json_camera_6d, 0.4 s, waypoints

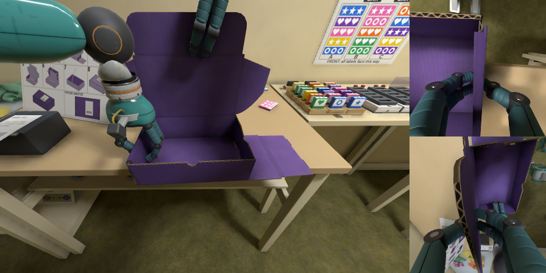R -10 -171 291, -32 70 64, 1 67 -74, 0, tips 0 -11 143, 12 2 144, -12 3 144. L -147 41 363, -1 80 61, -100 1 -4, 5, tips 0 10 144, 12 -12 145, -12 -11 145. Base. Head 0 38. Camera 1043, 0 -79 -62
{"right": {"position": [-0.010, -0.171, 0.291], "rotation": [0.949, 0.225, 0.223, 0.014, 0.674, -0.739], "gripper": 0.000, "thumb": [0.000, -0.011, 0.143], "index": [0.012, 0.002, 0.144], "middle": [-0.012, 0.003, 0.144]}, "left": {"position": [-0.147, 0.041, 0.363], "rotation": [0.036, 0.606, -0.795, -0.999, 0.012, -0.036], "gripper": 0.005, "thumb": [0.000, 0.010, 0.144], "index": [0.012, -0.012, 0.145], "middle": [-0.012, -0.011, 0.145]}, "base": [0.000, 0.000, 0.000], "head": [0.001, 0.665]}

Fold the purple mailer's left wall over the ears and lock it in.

{"right": {"position": [-0.010, -0.170, 0.292], "rotation": [0.948, 0.225, 0.223, 0.014, 0.673, -0.739], "gripper": 0.000, "thumb": [0.000, 0.013, 0.129], "index": [0.012, -0.014, 0.136], "middle": [-0.012, -0.019, 0.131]}, "left": {"position": [-0.146, 0.043, 0.366], "rotation": [0.036, 0.604, -0.796, -0.999, 0.012, -0.036], "gripper": 0.000, "thumb": [0.000, 0.008, 0.143], "index": [0.012, -0.012, 0.146], "middle": [-0.012, -0.010, 0.145]}, "base": [0.000, 0.000, 0.000], "head": [0.000, 0.665]}
